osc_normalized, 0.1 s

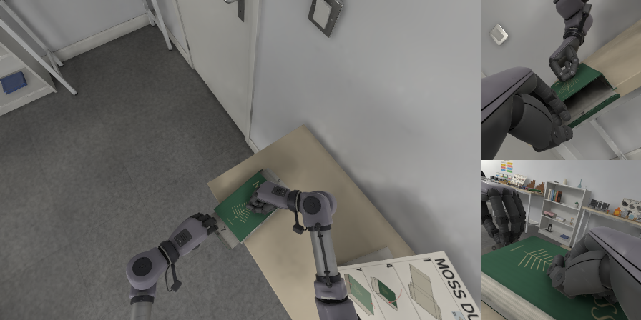R 345 -66 21, -10 51 -85, 68 66 31, 0, tips 34 65 102, 22 42 64, 5 40 64, -11 37 58, -27 36 54. L 294 72 26, 27 -43 -86, -46 73 -51, 7, tips 14 -34 125, 21 -56 126, 5 -56 125, -11 -55 122, -29 -54 109. Base. Head -8 69. Camera 216 -8 792, 36 -5 -93, -14 -99 0

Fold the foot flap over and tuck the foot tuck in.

[0.000, 0.000, 0.000, 0.000, 0.000, 0.000, 1.00, 0.000, 0.000, 0.000, 0.000, 0.000, 0.000, 0.000, 0.000, 0.000, 0.000, 0.000, 0.000, 0.000, 0.000, 0.000, -0.006, 0.011, 0.013, -0.091, -0.063, -0.009, 0.43, 0.000, 0.018, -0.005, 0.001, -0.021, -0.007, 0.000, -0.020, -0.005, -0.001, -0.030, 0.000, -0.004, -0.023, -0.005, 0.000, 0.000, 0.000, 0.000, 0.000]
